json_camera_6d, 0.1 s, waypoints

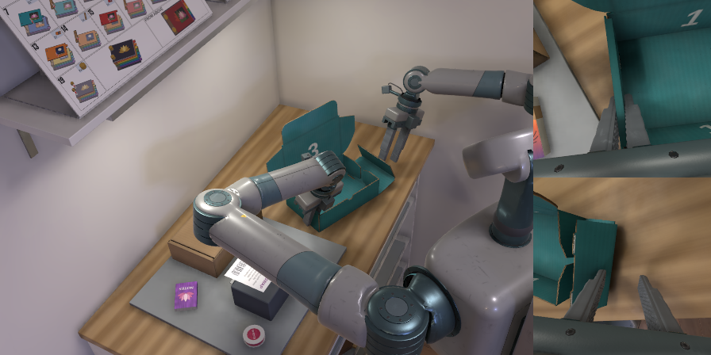R 374 -59 1713, -23 86 46, 78 -12 61, 51. L 124 120 1589, -11 55 83, 80 -45 40, 10. Base. Camera 1161, -9 -75 -66
{"right": {"position": [0.374, -0.059, 1.713], "rotation": [-0.584, -0.497, 0.642, 0.780, -0.124, 0.614], "gripper": 0.051}, "left": {"position": [0.124, 0.120, 1.589], "rotation": [-0.589, -0.708, 0.390, 0.801, -0.446, 0.400], "gripper": 0.010}, "base": [0.000, 0.000, 0.000]}

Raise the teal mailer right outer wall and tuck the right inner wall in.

{"right": {"position": [0.333, -0.055, 1.668], "rotation": [-0.587, -0.495, 0.640, 0.782, -0.142, 0.607], "gripper": 0.064}, "left": {"position": [0.126, 0.121, 1.591], "rotation": [-0.602, -0.701, 0.383, 0.791, -0.456, 0.408], "gripper": 0.009}, "base": [0.000, 0.000, 0.001]}
